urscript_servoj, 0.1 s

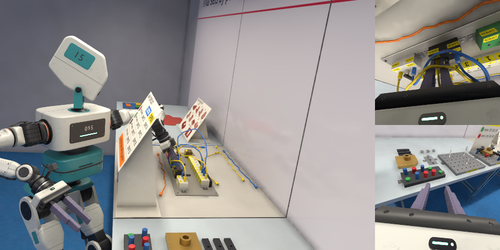R joints 113 86 -119 117 -123 26 36, 576 -358 118, 85 23 -47, 26 -96 0, 44. L joints 127 83 -125 137 -118 86 -94, 416 395 69, 46 29 -84, -53 85 0, 13. Torso joints 293. Base. Camera 1382 -992 752, -54 80 -25, 80 58 11
servoj([1.9640, 1.5053, -2.0765, 2.0342, -2.1444, 0.4482, 0.6219]) # right
rq_move(168) # right
servoj([2.2216, 1.4539, -2.1747, 2.3938, -2.0641, 1.4991, -1.6347]) # left
rq_move(230) # left
set_torso([0.293])
set_base([0.000, 0.000, 0.0000])

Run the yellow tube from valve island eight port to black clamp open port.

servoj([1.9646, 1.5031, -2.0761, 2.0333, -2.1438, 0.4496, 0.6229]) # right
servoj([2.2169, 1.4540, -2.1786, 2.3863, -2.0504, 1.4920, -1.6423]) # left
rq_move(255) # left
set_base([0.000, 0.000, 0.0001])
